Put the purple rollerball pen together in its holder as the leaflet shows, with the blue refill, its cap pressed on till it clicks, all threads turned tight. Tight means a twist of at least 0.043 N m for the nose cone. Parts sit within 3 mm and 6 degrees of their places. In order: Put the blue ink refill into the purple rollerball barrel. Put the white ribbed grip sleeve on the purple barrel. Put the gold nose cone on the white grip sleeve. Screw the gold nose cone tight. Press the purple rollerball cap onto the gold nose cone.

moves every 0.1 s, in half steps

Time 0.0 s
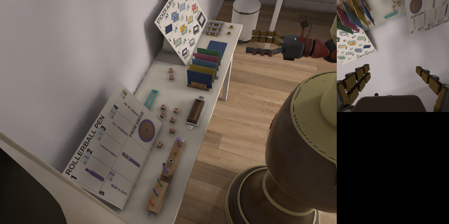C556 R554659430406507535465466413132e624552429

R500496497500500500460
R492492486507492499460
R478484465517478498460
R463476444527464496500
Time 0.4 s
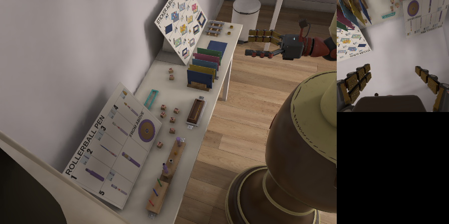C556 R551657426403506525474474407126e622551429

R451468428537452495460
R445464422543446495460
R447464421544446494460
R448464422544446494460
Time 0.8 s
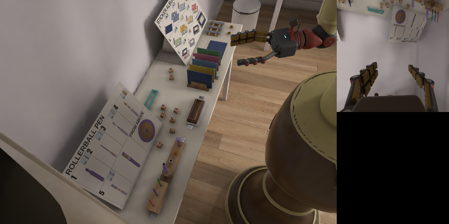C556 R539651410401508490511505401091e610542424

R450464421545446495460
R451466422547446497460
R451466422548448496460
R451466425550450497460
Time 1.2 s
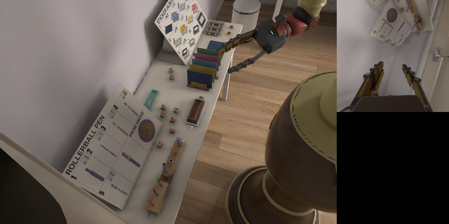C556 R528644395412521458547535419054e594527412

R451466425548450498460
R452466427550450500466
R454466428551450501500
R455466430551452501500
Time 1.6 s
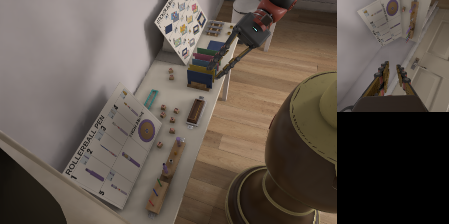C556 R518638380431540440570558459018e584513390

R455466430551452504500
R455466432551454507500
R454466434551454507500
R454466434552454508500
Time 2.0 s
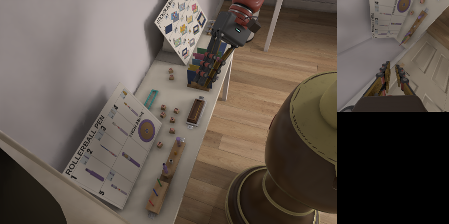C556 R507632365451562439574567508016e584503368

R454466434552454511500
R455464435551454513500
R455464435549454514500
R452462435551456515500
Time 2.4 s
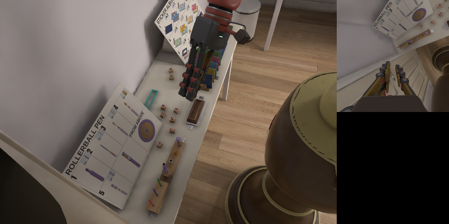C556 R497626351464580451557560556016e590498353

R451464434549456517500
R451462434548454518500
R451462434548454521500
R448460431546454522500
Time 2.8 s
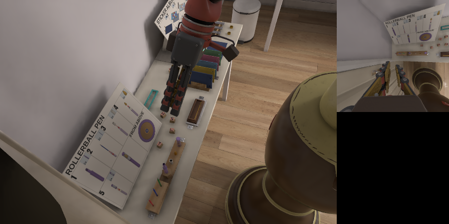C556 R485619337466590471525538589016e595496346

R449460429545454524500
R448462431543454525500
R448462431540456525500
R454466437533464521500
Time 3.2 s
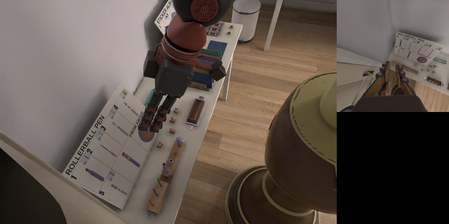C556 R473612322458590488489508599016e594496343

R465474448522474515500
R478482468511484512500
R495490489
R503494500
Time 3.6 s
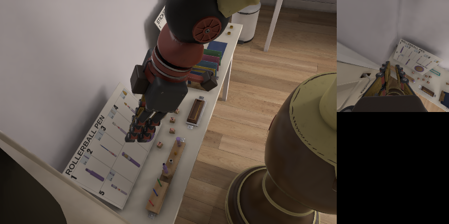C556 R469610316454588491479500598016e592496342

hold
R503498500500500500500
hold
hold
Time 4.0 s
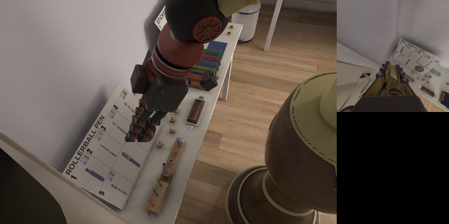C556 R469610316454588491479500598016e591496342

R504500502
R506506503e493508498
R506514503e493518498
R506522500e493528498
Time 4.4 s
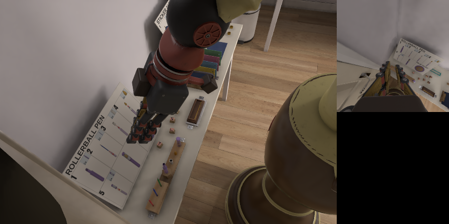C556 R469613316454588491479500598016e591497342

R503530500e490532498
R503536500e487534498
R503538500e487534498
R504534502e490534498
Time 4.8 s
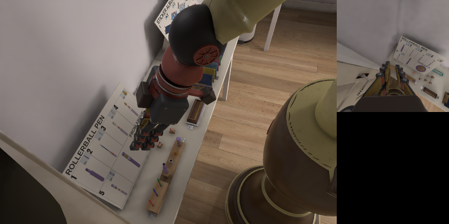C556 R469621316454588491479500598016e590504341

R506528500e493534498
R506526500e493534498
R504528502e493534498
R504528502e493534498
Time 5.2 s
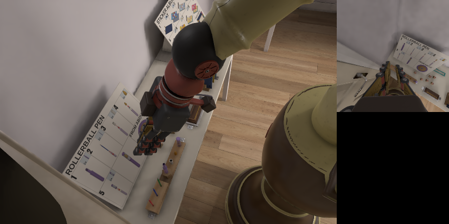C556 R469628316454588491479500598016e590511341

R503530500e493534498
R503530500e492534497
R504528502e493534498
R504528502e493534498
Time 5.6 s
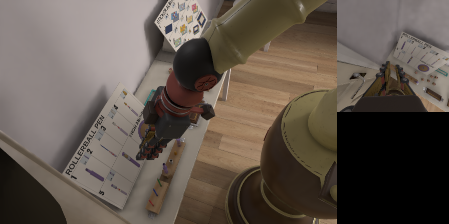C556 R469635316454588491479500598016e590518341

R504528502e493534498
R503530500e490534498
R503530500e492534497
R503528500e493534498
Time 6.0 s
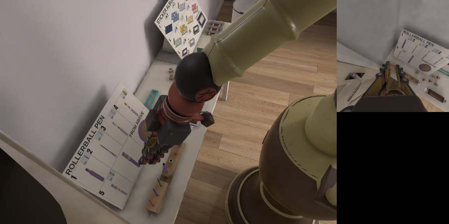C556 R469642316454588491479500598016e590525341

R504526502e494534500
R504526502e494532500
R504528502e493532498
R503528500e492532497
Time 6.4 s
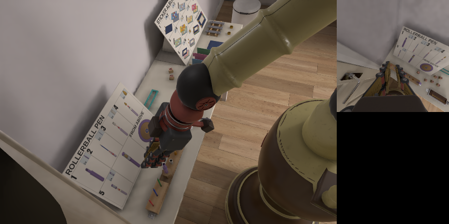C556 R469649316454588491479500598016e590532341

R503528500e492532497
R503528500e493532498
R503528500e493532498
R504524502e494532500
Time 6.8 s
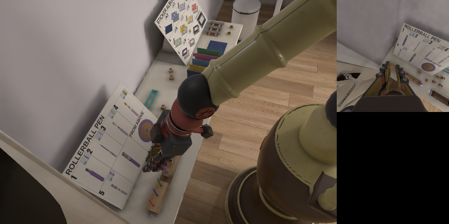C556 R469655316454588491479500598016e590539341

R504524502e494532500
R503526500e493532498
R503528500e492532497
R503528500e493532498
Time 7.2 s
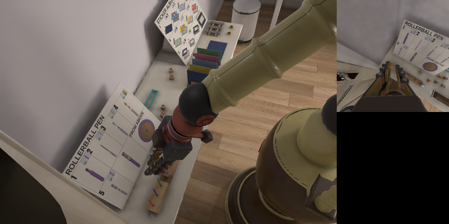C556 R469662316454588491479500598016e590545341

R504528502e493532498
R504528502e493532498
R503526500e493532498
R503526500e493532498
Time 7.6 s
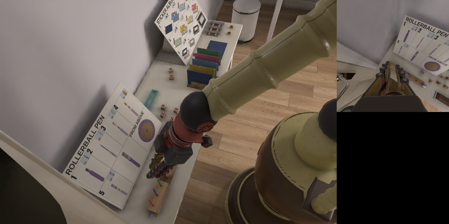C556 R469668316454588491479500598016e590552341

R503526500e493532498
R503526500e494532500
R504528502e496534498
R504530502e493534498
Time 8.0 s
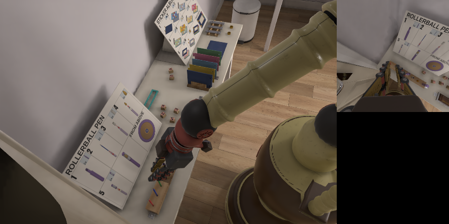C556 R469674316454588491479500598016e590558341

R503528500e493532498
R503526500e493532498
R503526500e493532498
R504526502e493532498
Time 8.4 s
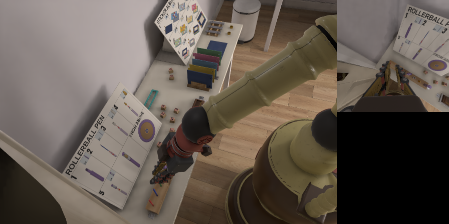C556 R469681316454588491479500598016e590565341

R503526500e494532500
R503528500e493532498
R503528500e493532498
R503528500e493532498
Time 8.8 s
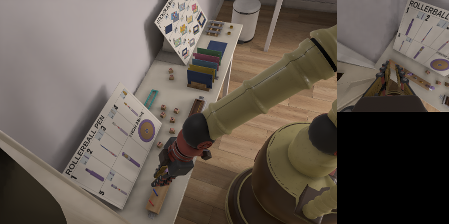C556 R469688316454588491479500598016e590572341

R504528502e493532498
R504524502e496532498
R501524501e494532500
R501524501e494532500
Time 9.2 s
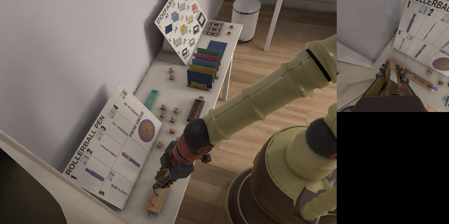C556 R469694316454588491479500598016e590578341

R503520500e497530500
R503510500e499524499
R503502500e497514500
Re494506500
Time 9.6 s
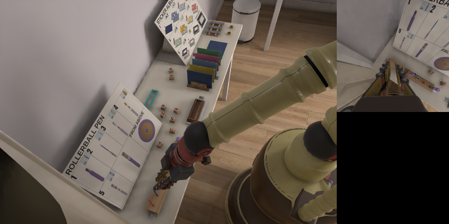C556 R469697316454588491479500598016e591583342

hold
hold
R494516503
R484534504
R479546504
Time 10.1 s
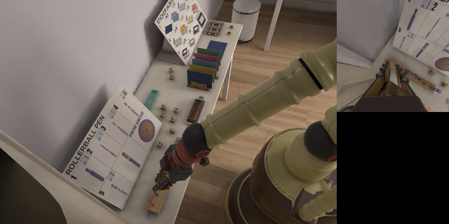C556 R467701317454588491479500598016e587584341

R477544505
R480544505
R480542505
R482538504
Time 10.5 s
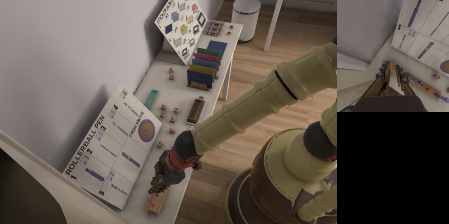C556 R462711317454588491479500598016e578587339

R486532502500500500500
R492522500
R494514500500500500484
R497506500
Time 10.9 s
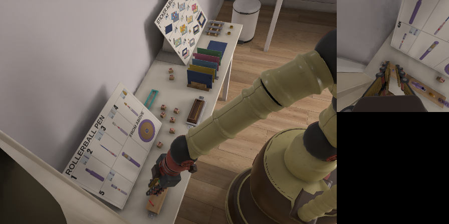C556 R459717318455589491479500598016e572589339

hold
R501498499
hold
hold
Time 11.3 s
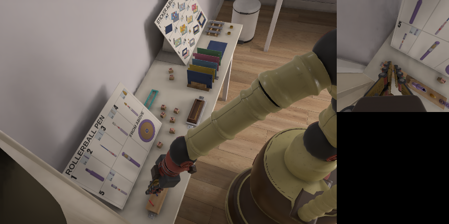C556 R459718317454589491479500598003e571589338

hold
hold
hold
hold
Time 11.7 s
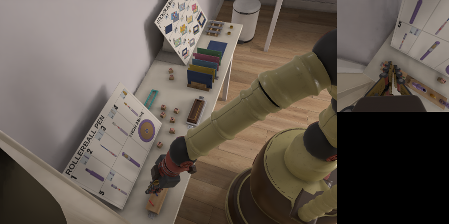C556 R459718317455589491479500598002e571589338

R503496503
R506494503
hold
R504494502
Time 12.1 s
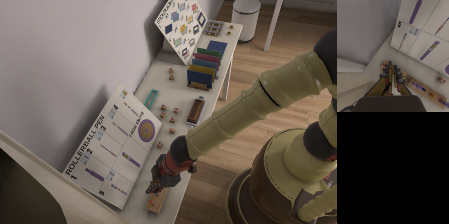C556 R459718317454588490479500598001e572589339

hold
hold
R503462503
R504428502
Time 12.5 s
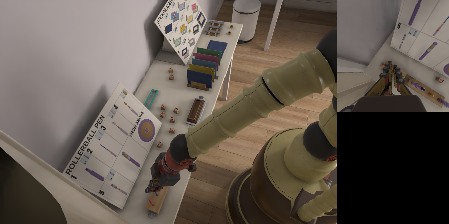C556 R459713318454588490479500598002e573588339

R504400502
R504398502
R503394500
R504396504500502500500
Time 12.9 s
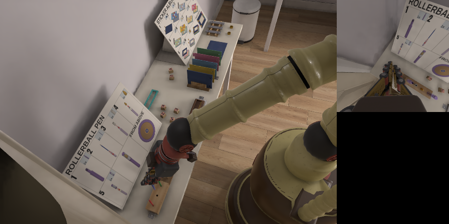C556 R459692318454588491479500598002e584584341

R512404524500506500500
R521420549500510500500
R532456572500514500500
R536490584500518500500
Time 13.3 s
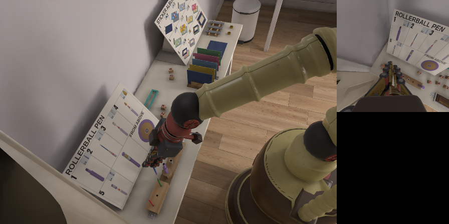C556 R464678329453588494487500599001e595582343

R532516577500518500500
R527526563501516499500
R519530540501510499500
R509526521
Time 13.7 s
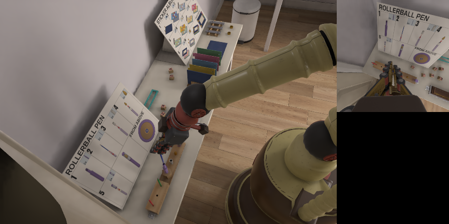C556 R468684340453588498496501600002e599582344

R505516509501502499500
hold
hold
hold
hold
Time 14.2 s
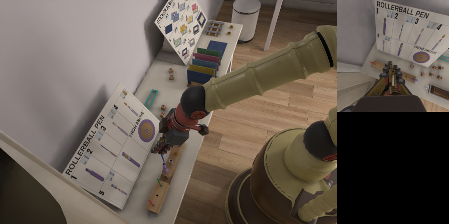C556 R468686341454589499497500600002e598582344

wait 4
R502498496
R500500492
R500502494
R501504499
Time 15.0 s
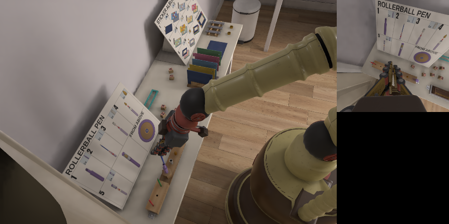C556 R468686340454589499497500600002e597582344

R501506501
R504506502
R504504502
R503502500
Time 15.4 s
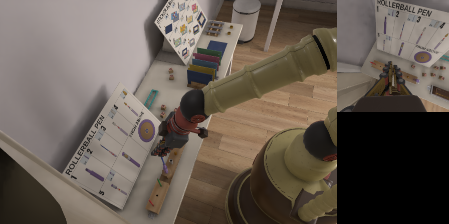C556 R468688340454589499497500600002e596582344

R503500500
hold
hold
hold
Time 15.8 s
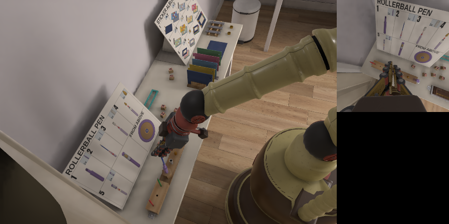C556 R468689340454589499497500600002e596582344

R501516504499500501500
R501536507496500501500
R501556507494500500500
R501562504494500500500
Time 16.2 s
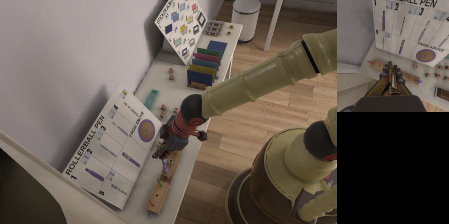C556 R468698341454589496497503600002e592583344

R501562501
R504556502
R504546502
R503538500
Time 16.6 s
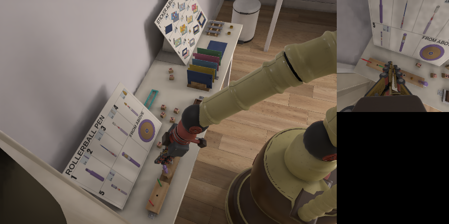C556 R468710341454589495497504600002e586585345

R503526500
R503518500500500500516
R503508500
R503502500
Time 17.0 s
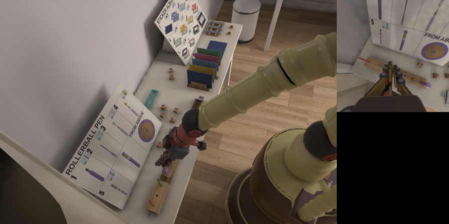C556 R468714341454589495497504600002e583586345

hold
hold
hold
hold
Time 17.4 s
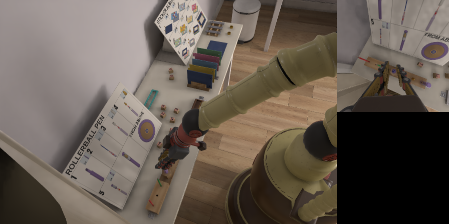C556 R468714341454589495497504600022e582586345

hold
hold
hold
R504462502
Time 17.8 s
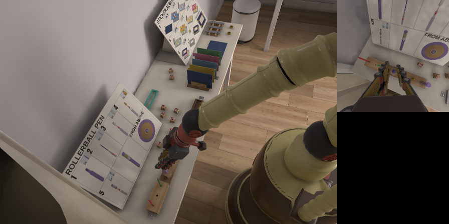C556 R468714341454589495497504600022e582586345

R508432506
R532450522501504499500
R560498540503510497500
R572536550503512497500
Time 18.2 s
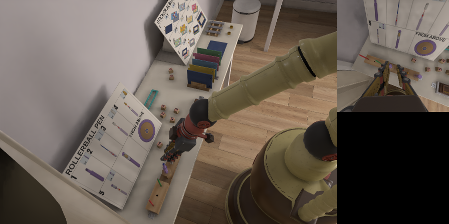C556 R476708346454589498502503600022e592584345

R569554550503512497500
R533572535503508497500
R494584520503504497500
R473584509503502494500
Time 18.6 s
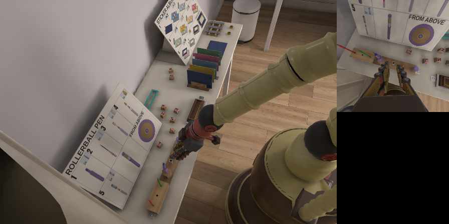C556 R480724353457590502507501600022e587586346

R470570503
R477548502
R487530501501500501500
R496512501
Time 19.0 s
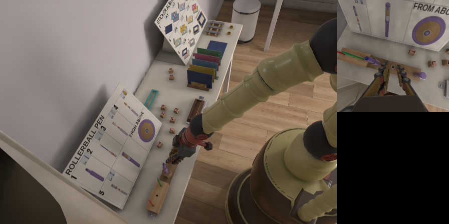C556 R476735353458591503507500600022e574590347

R500502500
hold
hold
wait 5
R499508501
